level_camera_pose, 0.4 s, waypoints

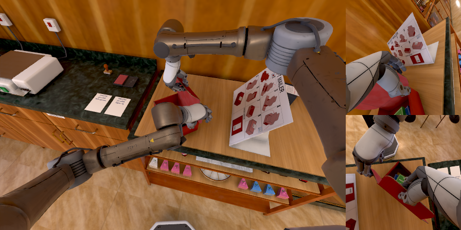R 52 458 541, 57 75 33, -62 66 -44, 0, tips 17 43 133, 25 56 135, 7 55 135, -12 53 131. L 114 548 406, 19 94 30, -86 30 -42, 49, tips 13 -19 134, 25 -84 136, 6 -84 135, -10 -87 132. Base. Head -2 50. Camera 722, 0 77 63, 100 0 0
R513615385557575533438566456000t500500500i500500500m500500500r500500500 L529637351519594530414530458049t500500500i500500500m500500500r500500500 B500500500 E500500

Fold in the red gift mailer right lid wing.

R513615385557575533439566456000t502539477i494478488m499491496r501489494 L516641358543581540423556469049r498504499
